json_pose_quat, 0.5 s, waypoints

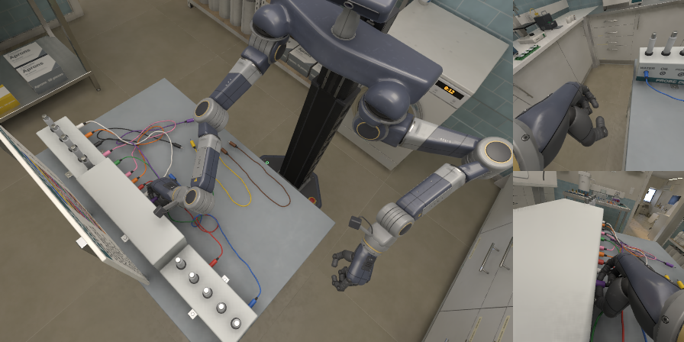R 647 -164 47, 40 -25 -88, -19 -96 18, 1, tips 14 35 106, 19 57 108, 7 45 63, -10 43 56, -22 42 51. L 436 403 130, 24 -35 -91, -82 -58 0, 10, tips 17 -29 106, 18 -64 108, 7 -44 74, -10 -40 66, -21 -39 60. Base. Camera 745 275 982, -40 -26 -88, -68 73 10
{"right": {"position": [0.647, -0.164, 0.047], "rotation": [0.112, 0.968, -0.075, 0.213], "gripper": 0.001, "thumb": [0.014, 0.035, 0.106], "index": [0.019, 0.057, 0.108], "middle": [0.007, 0.045, 0.063], "ring": [-0.010, 0.043, 0.056], "little": [-0.022, 0.042, 0.051]}, "left": {"position": [0.436, 0.403, 0.130], "rotation": [0.100, 0.867, -0.449, 0.192], "gripper": 0.010, "thumb": [0.017, -0.029, 0.106], "index": [0.018, -0.064, 0.108], "middle": [0.007, -0.044, 0.074], "ring": [-0.010, -0.040, 0.066], "little": [-0.021, -0.039, 0.060]}, "base": [0.000, 0.000, 0.000]}

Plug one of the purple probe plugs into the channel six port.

{"right": {"position": [0.660, -0.166, 0.047], "rotation": [0.116, 0.965, -0.105, 0.212], "gripper": 0.000, "thumb": [0.020, 0.055, 0.093], "index": [0.022, 0.037, 0.094], "ring": [-0.010, 0.043, 0.055], "little": [-0.021, 0.041, 0.051]}, "left": {"position": [0.438, 0.402, 0.129], "rotation": [0.099, 0.867, -0.450, 0.191], "index": [0.017, -0.065, 0.107], "little": [-0.022, -0.039, 0.060]}}
